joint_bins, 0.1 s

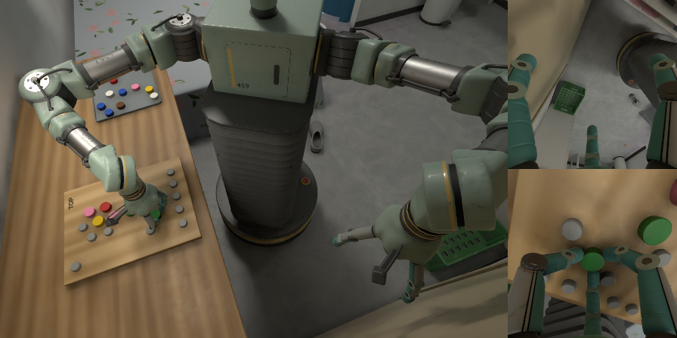R joints 91 49 -104 113 -123 92 4, 450 -240 815, 0 0 -100, -83 -55 0, 29, tips 0 -22 145, 20 13 146, -19 13 146. L joints 118 52 -103 93 -114 121 -91, 496 330 1041, 0 0 -100, 0 -100 0, 142, tips 0 82 147, 71 -41 147, -71 -41 147. Torso joints 298. Base. Camera 687 148 1574, -50 -15 -85, -23 97 -4

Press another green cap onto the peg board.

133 137 128 137 129 133 129 59 128 128 128 128 128 128 128 128 128 128 128 128 128 128 128 128 255 128 128 128 128 128 128 128 128 128 128 128 128 128
